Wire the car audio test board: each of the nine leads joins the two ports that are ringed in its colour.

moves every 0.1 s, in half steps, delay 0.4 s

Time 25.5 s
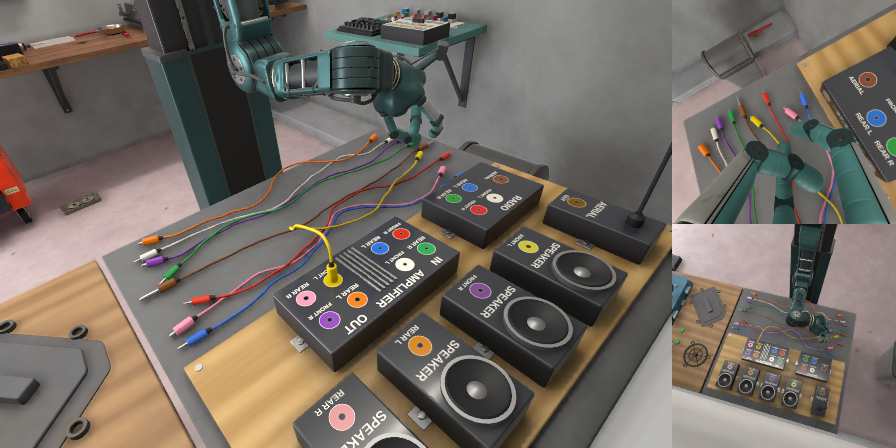C538 R533582423548582532478546414027t500530606i516509652m484509653e457549437

R503526515514502510500
R502514506506500506500
R501508502502500503500
hold
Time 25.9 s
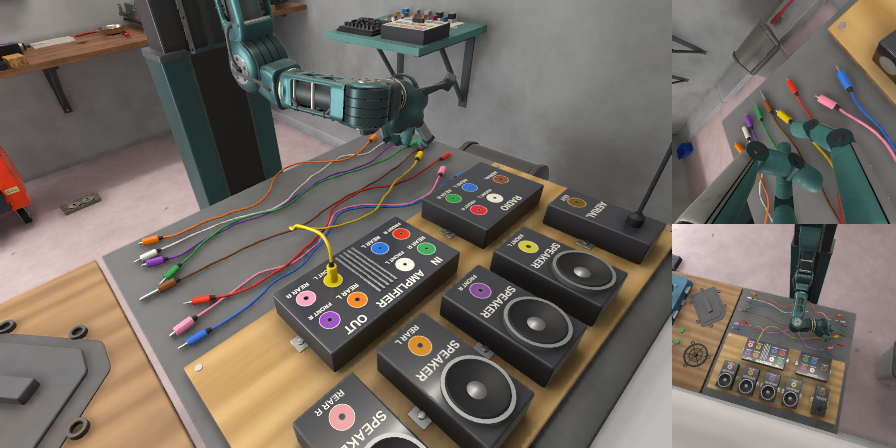C538 R532591434534577553465563431027t500530606i516509652m484509653e459549436

hold
hold
hold
R509518513500494500500
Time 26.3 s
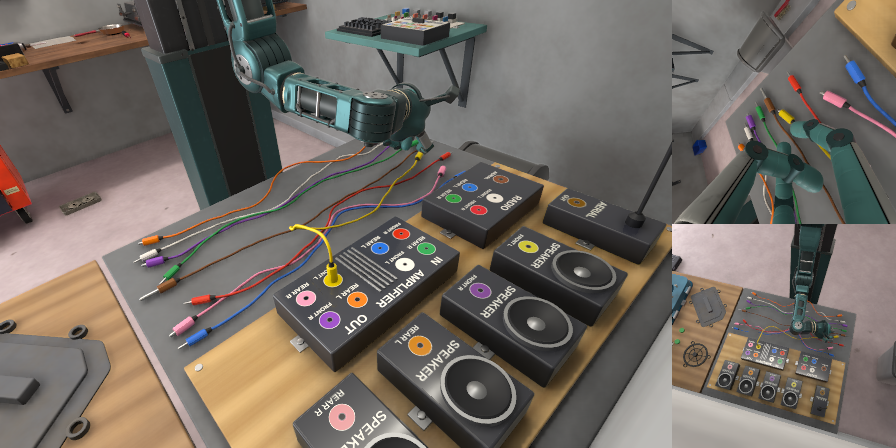C538 R532593435531577556462564433027t500530606i516509652m484509653e460548435

R516536525500490500500
R517540530500490500500
R515536526
R510530519500498500500
R506524513
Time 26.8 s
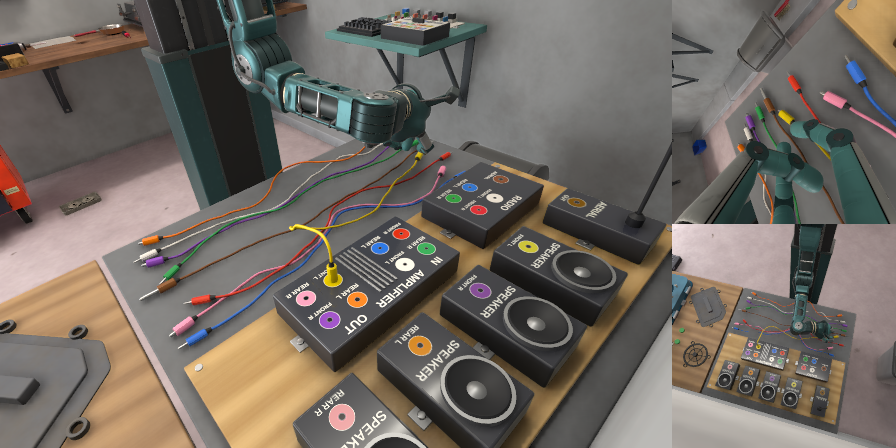C538 R533596437530577557464564432027t500530606i516509652m484509653e462548434

R502518506
R501512502
R501510502500500500500
Ri502501501
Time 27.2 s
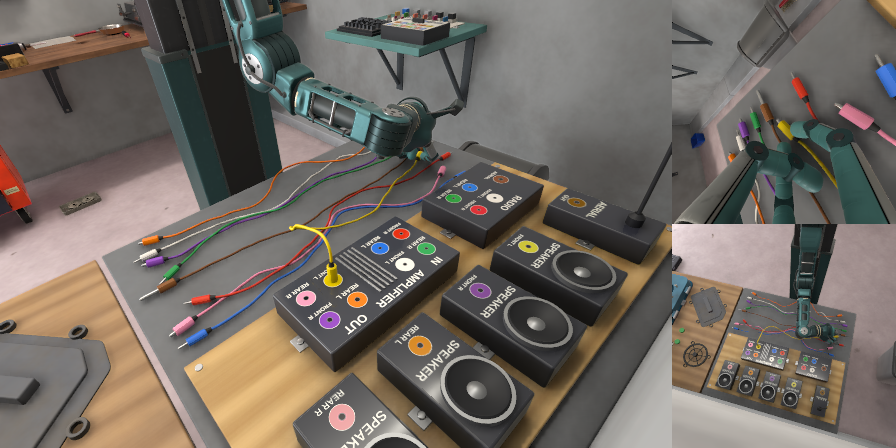C538 R536603442528577558467564431027t500529606i516509652m484509653e464548433

Ri504502503m497502503
Ri505503503m495503503
Ri492496500m508495500
R499508503i483490490m517490490
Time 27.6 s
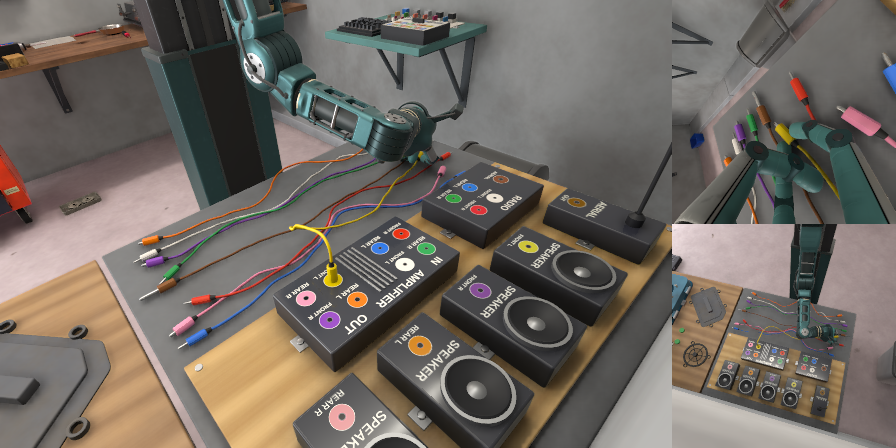C538 R536604442528576558467565431025t500530606i514508651m486508651e465547433

Ri484491490m515491490
Ri486493490m514493490
Ri487493491m513493491
Ri487493492
